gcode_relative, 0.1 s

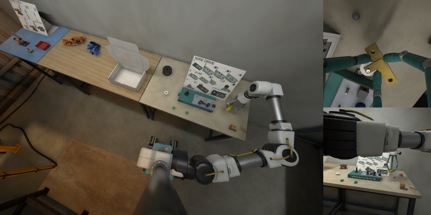R 542 -494 111, 0 -1 -100, -97 23 0, 24, tips 0 -18 198, 16 9 199, -16 10 199. Base. Camera 104 -13 956, 35 9 -93, 21 -98 -2

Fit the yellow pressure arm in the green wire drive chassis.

G91 G1 X3.5 Y12.6 Z0.1 A0.2 B0.0 C9.7 S9.5
